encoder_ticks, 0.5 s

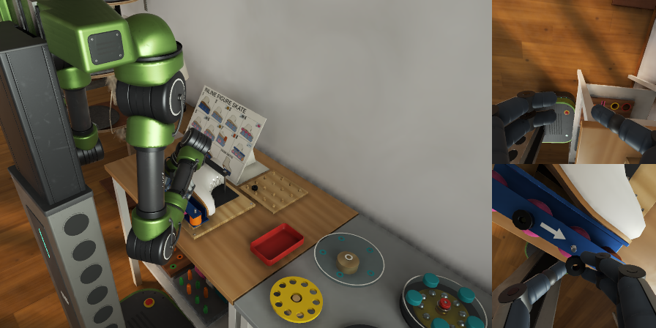R joints -30 -20 134 43 -110 104, 246 -41 127, 0 0 -100, 55 -83 0, 16, tips 0 -17 145, 12 17 147, -12 16 146. L joints 82 2 106 41 -101 104, 203 601 81, 0 0 -100, 100 -7 0, 38, tips 0 28 129, 12 -27 131, -12 -27 130. Torso joints 669. Base. Camera -333 -908 960, 60 57 -56, 71 -71 3
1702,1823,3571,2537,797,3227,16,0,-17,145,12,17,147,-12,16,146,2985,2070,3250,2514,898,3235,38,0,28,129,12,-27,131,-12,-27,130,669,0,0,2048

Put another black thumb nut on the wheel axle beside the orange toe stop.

1697,1840,3528,2531,820,3211,1,0,-3,139,12,4,143,-12,5,142,2985,2070,3250,2514,898,3235,39,0,28,129,12,-27,131,-12,-27,130,669,0,0,2048
